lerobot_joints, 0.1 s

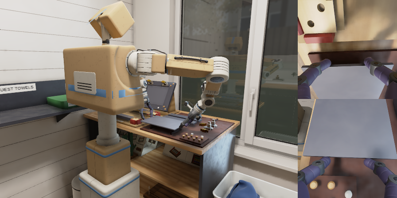R joints 85 58 -115 96 -37 24 130, 368 -263 920, 0 61 -79, 100 1 1, 60, tips 0 -39 146, 0 38 147. L joints 78 10 -91 87 -71 -9 -15, 371 29 921, 1 -26 -97, 100 2 0, 60, tips 0 39 146, 0 -38 147. Torso joints 586. Base. Camera -617 -852 1310, 74 65 -19, 66 -75 0
{"right_j1.pos": 85.2, "right_j2.pos": 58.4, "right_j3.pos": -115.0, "right_j4.pos": 96.1, "right_j5.pos": -37.1, "right_j6.pos": 23.8, "right_j7.pos": 129.9, "right_grip.pos": 47, "right_thumb_x.pos": 0.0, "right_thumb_y.pos": -38.6, "right_thumb_z.pos": 145.8, "right_index_x.pos": 0.0, "right_index_y.pos": 37.8, "right_index_z.pos": 146.6, "left_j1.pos": 77.9, "left_j2.pos": 9.7, "left_j3.pos": -91.2, "left_j4.pos": 87.1, "left_j5.pos": -70.7, "left_j6.pos": -9.0, "left_j7.pos": -14.8, "left_grip.pos": 48, "left_thumb_x.pos": 0.0, "left_thumb_y.pos": 38.7, "left_thumb_z.pos": 146.4, "left_index_x.pos": 0.0, "left_index_y.pos": -37.8, "left_index_z.pos": 147.0, "t1.pos": 585.6, "forward.pos": 0.0, "left.pos": 0.0, "turn_left.pos": 0.0}

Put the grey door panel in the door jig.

{"right_j1.pos": 86.1, "right_j2.pos": 54.3, "right_j3.pos": -112.0, "right_j4.pos": 99.7, "right_j5.pos": -38.0, "right_j6.pos": 20.2, "right_j7.pos": 136.6, "right_grip.pos": 48, "right_thumb_x.pos": 0.0, "right_thumb_y.pos": -39.0, "right_thumb_z.pos": 146.3, "right_index_x.pos": 0.0, "right_index_y.pos": 38.0, "right_index_z.pos": 147.0, "left_j1.pos": 79.9, "left_j2.pos": 16.9, "left_j3.pos": -89.8, "left_j4.pos": 92.7, "left_j5.pos": -72.2, "left_j6.pos": -6.3, "left_j7.pos": -15.9, "left_grip.pos": 48, "left_thumb_x.pos": 0.0, "left_thumb_y.pos": 38.7, "left_thumb_z.pos": 146.5, "left_index_x.pos": 0.0, "left_index_y.pos": -37.9, "left_index_z.pos": 147.1, "t1.pos": 586.1, "forward.pos": 0.1, "left.pos": 0.1, "turn_left.pos": 0.0}
